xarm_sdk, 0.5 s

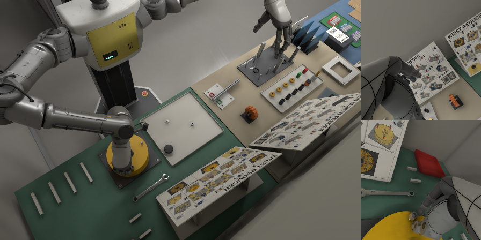R 595 -244 85, 0 0 -100, 78 -62 0, 4, tips 16 35 134, 17 66 136, 7 46 77, -11 44 70. L 591 382 405, 0 0 -100, -100 0 0, 104, tips 9 10 133, 25 -112 135, 7 -113 135, -11 -113 131. Base. Camera 915 -279 1025, -35 31 -88, 60 80 4
right.set_servo_cartesian([595.3, -243.6, 84.7, 179.9, -0.1, 51.5])
right.set_gripper_position(34)
right.move_thumb(16.0, 35.3, 134.4)
right.move_index(16.7, 65.6, 135.5)
right.move_middle(7.3, 45.8, 77.4)
right.move_ring(-10.7, 44.1, 70.1)
left.set_servo_cartesian([590.9, 381.9, 404.7, 179.9, 0.0, -90.0])
left.set_gripper_position(850)
left.move_thumb(8.8, 9.9, 133.1)
left.move_index(24.9, -112.5, 134.8)
left.move_middle(6.5, -112.6, 135.3)
left.move_ring(-11.3, -113.2, 131.3)
base.move(0.0, 0.0, 0.0)

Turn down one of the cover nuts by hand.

right.set_servo_cartesian([606.7, -221.0, 85.0, 180.0, 0.2, 51.5])
right.move_thumb(16.1, 36.1, 134.4)
right.move_index(16.7, 65.2, 135.5)
right.move_middle(7.1, 46.9, 80.5)
right.move_ring(-10.7, 43.7, 71.2)
left.set_servo_cartesian([591.3, 381.7, 404.5, 179.9, 0.1, -90.0])
base.move(0.0, -0.1, 0.0)
